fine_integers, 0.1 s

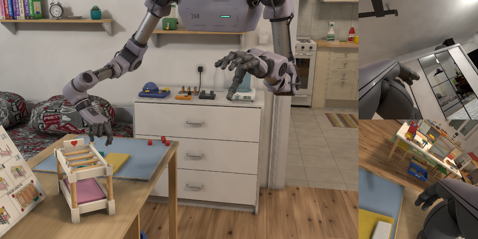R 314 -368 155, 1 1 -100, 0 100 1, 68, tips 15 5 124, 24 88 126, 5 88 125, -11 40 66, -27 37 59. L 476 232 478, 80 -27 -54, -56 -1 -83, 96, tips 15 12 123, 26 -105 124, 5 -106 125, -16 -106 122, -40 -102 103. Base. Camera 1448 641 679, -83 -47 -28, -49 87 0
31372,-36825,15545,21,31324,108,6798,1470,536,12446,2426,8830,12567,500,8838,12532,-1129,3984,6580,-2701,3743,5927,47600,23222,47781,-15838,18070,-11364,9600,1504,1199,12308,2592,-10546,12442,500,-10622,12529,-1612,-10634,12168,-3973,-10204,10317,0,0,0

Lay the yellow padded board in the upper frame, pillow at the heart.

30045,-37214,11306,-2416,31292,-16,6813,1477,569,12445,2469,8779,12567,500,8793,12534,-1150,3975,6547,-2732,3736,5849,47602,23251,47788,-15839,18083,-11379,9600,1500,1196,12309,2592,-10542,12444,500,-10618,12530,-1612,-10634,12168,-3972,-10202,10319,10,21,0
